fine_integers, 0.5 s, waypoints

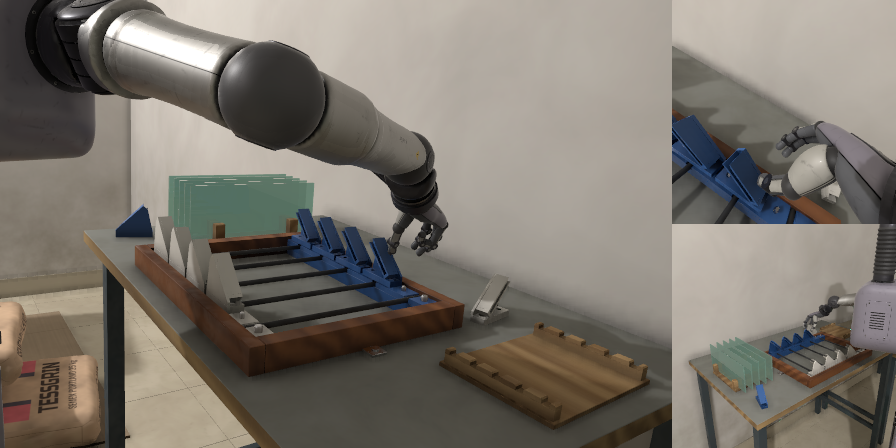R 432 -390 888, 17 40 -90, 92 -39 0, 37, tips 16 15 105, 20 64 105, 5 64 105, -8 34 55. Base. Camera -374 -753 1113, 83 51 -22, 54 -84 7
43187,-39019,88815,-23738,-15632,-5418,3656,1588,1503,10465,1991,6416,10513,514,6423,10499,-812,3406,5543,0,0,0

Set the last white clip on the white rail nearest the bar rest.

43224,-40001,90145,-23023,-17633,-5215,3756,1324,1390,10461,1988,6423,10510,510,6429,10495,-814,3403,5499,2,-10,8
